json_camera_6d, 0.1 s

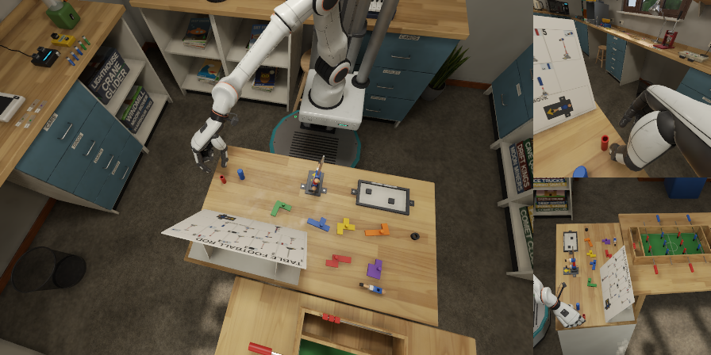R -203 -44 985, 20 73 65, -93 36 -12, 22, tips 21 36 176, 22 98 178, 9 62 105, -14 57 94, -31 56 85. Base. Camera 958, -6 -40 -91
{"arm": {"position": [-0.203, -0.044, 0.985], "rotation": [0.324, 0.579, -0.748, -0.926, 0.357, -0.124], "gripper": 0.022, "thumb": [0.021, 0.036, 0.176], "index": [0.022, 0.098, 0.178], "middle": [0.009, 0.062, 0.105], "ring": [-0.014, 0.057, 0.094], "little": [-0.031, 0.056, 0.085]}, "base": [0.000, 0.000, 0.000]}

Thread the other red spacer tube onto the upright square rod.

{"arm": {"position": [-0.202, -0.043, 0.985], "rotation": [0.322, 0.578, -0.749, -0.926, 0.356, -0.123], "gripper": 0.022, "thumb": [0.021, 0.036, 0.176], "index": [0.021, 0.096, 0.178], "middle": [0.009, 0.062, 0.105], "ring": [-0.014, 0.057, 0.094], "little": [-0.030, 0.056, 0.084]}, "base": [0.000, 0.000, 0.000]}
